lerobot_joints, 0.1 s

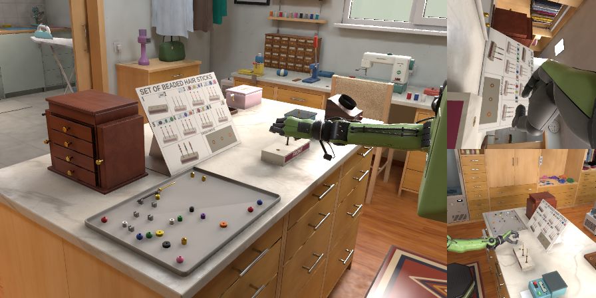R joints -5 61 83 12 0, 577 -532 117, 82 -47 -33, 57 74 36, 8, tips 17 31 106, 18 64 108, 6 43 74, -10 40 66. Torso joints 710. Base. Camera 172 731 551, 40 -84 -36, -89 -44 4
{"j1.pos": -4.9, "j2.pos": 61.2, "j3.pos": 82.5, "j4.pos": 12.3, "j5.pos": 0.2, "grip.pos": 8, "thumb_x.pos": 17.2, "thumb_y.pos": 30.6, "thumb_z.pos": 106.0, "index_x.pos": 17.7, "index_y.pos": 63.7, "index_z.pos": 107.6, "middle_x.pos": 6.1, "middle_y.pos": 43.3, "middle_z.pos": 74.0, "ring_x.pos": -9.8, "ring_y.pos": 39.9, "ring_z.pos": 65.9, "t1.pos": 710.1, "forward.pos": 0.0, "left.pos": 0.0, "turn_left.pos": 0.0}

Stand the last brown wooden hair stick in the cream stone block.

{"j1.pos": -0.5, "j2.pos": 53.7, "j3.pos": 85.0, "j4.pos": 7.9, "j5.pos": 1.7, "grip.pos": 8, "thumb_x.pos": 17.1, "thumb_y.pos": 30.5, "thumb_z.pos": 106.1, "index_x.pos": 17.8, "index_y.pos": 63.9, "index_z.pos": 107.3, "middle_x.pos": 6.1, "middle_y.pos": 43.5, "middle_z.pos": 74.3, "ring_x.pos": -9.8, "ring_y.pos": 39.9, "ring_z.pos": 66.0, "t1.pos": 710.2, "forward.pos": 0.0, "left.pos": 0.0, "turn_left.pos": 0.0}
